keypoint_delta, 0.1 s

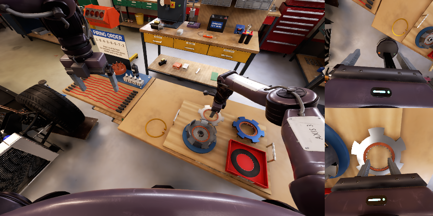R 337 648 473, 0 100 0, 42 0 91, 51. L -228 292 325, 0 100 0, 100 0 -3, 110. Base. Camera 696, 0 78 62, 100 0 0

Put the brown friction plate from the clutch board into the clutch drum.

R501509501500500499501500499 L500500500 B500500500
